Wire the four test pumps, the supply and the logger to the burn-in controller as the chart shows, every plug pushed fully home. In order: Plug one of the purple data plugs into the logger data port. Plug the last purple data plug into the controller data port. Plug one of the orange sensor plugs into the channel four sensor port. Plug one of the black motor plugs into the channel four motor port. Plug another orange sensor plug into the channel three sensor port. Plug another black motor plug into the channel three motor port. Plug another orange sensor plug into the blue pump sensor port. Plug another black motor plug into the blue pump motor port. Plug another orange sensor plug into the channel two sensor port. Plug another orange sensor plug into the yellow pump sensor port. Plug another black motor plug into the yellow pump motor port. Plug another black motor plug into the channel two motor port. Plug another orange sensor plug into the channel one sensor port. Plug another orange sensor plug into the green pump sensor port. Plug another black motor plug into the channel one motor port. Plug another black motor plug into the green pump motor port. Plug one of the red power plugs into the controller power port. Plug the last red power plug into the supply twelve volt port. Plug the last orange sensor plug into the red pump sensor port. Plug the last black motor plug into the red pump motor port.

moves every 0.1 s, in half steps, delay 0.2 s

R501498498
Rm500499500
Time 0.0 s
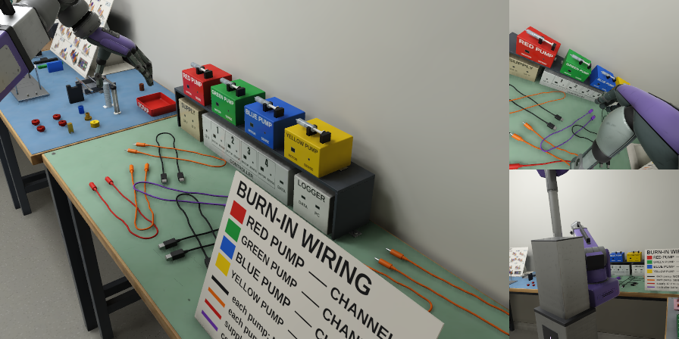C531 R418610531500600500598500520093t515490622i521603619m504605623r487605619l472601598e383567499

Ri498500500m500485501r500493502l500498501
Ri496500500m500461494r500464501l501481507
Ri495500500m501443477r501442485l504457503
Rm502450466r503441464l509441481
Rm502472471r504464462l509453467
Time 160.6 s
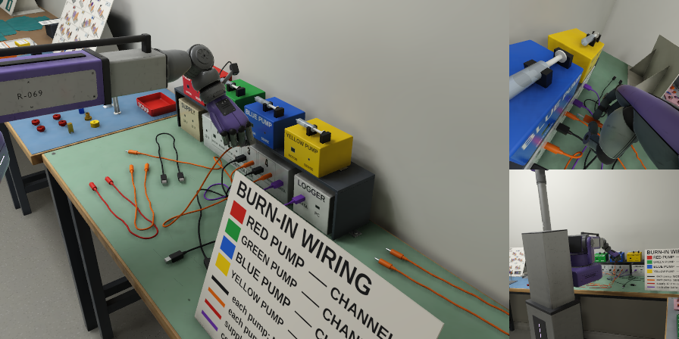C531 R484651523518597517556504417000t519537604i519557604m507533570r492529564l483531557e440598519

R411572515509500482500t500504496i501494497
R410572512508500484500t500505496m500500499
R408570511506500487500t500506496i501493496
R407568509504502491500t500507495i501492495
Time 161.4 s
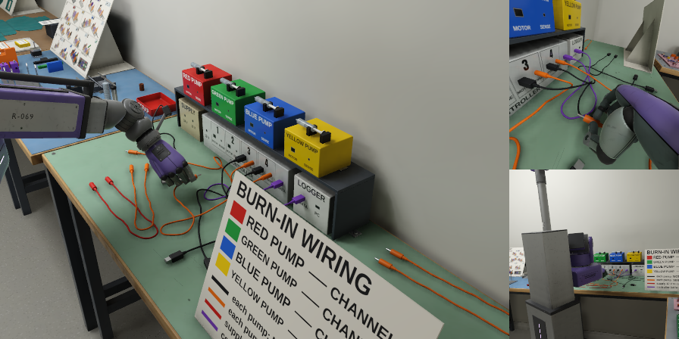C531 R448681529540588525554500416000t519537604i519557604m507533570r492529564l483531557e398628518

R496528500t500502499i500498499r500500499l501500500
Rt500499500i500501500r500500499l500500499
Rr499500500l500500501
R501504498t500498500i500502501r499500500l500500501
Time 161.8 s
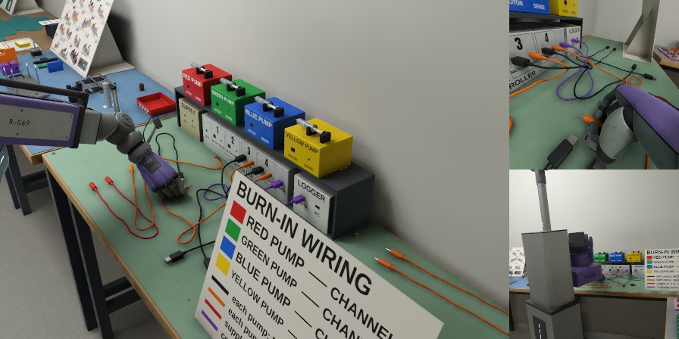C531 R445687529540588526555500416000t519537604i519557603m507533570r493529564l483531557e395633519

Rr500500501
Rt500496501i499503501r501500500
Rt499493502i498507502m500500505r500500503l501500504
Rt499492502i498507502m500501506r499501506l500500504
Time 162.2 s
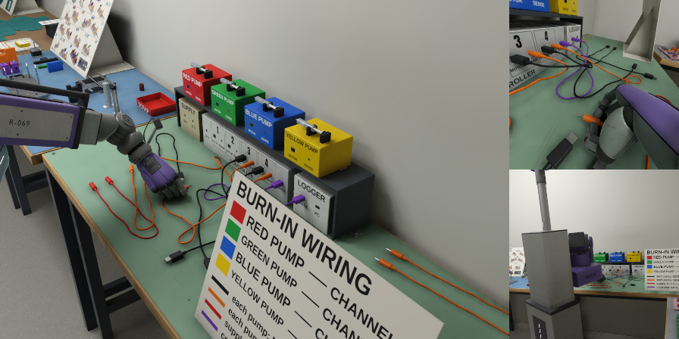C531 R445687529539588526555500416000t519535603i519560604m507533570r493529565l482531557e395633518

Rt498493501i498507502m499502511l500501509
Rt498495500i498506502m499502507l500501506
R499500497t498496500i498506502m500502506r500501503
R497498496i499506502m500502504r500501503l500501502
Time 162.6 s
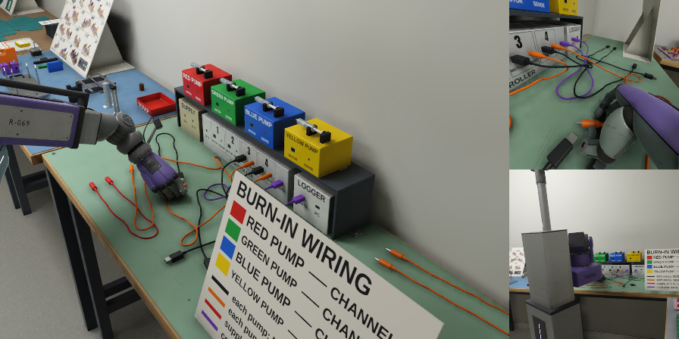C531 R445687529539588526555500416007t518528604i518564604m506534580r492530572l482531565e395633519

R498498495t499499500i499504501m500502506r500501506l500501506
Rt500501500i500499500
Rt501505498i501494498m500500501r499500500l501500502
Rt501508497i501491496m500498496r500499496l501499496
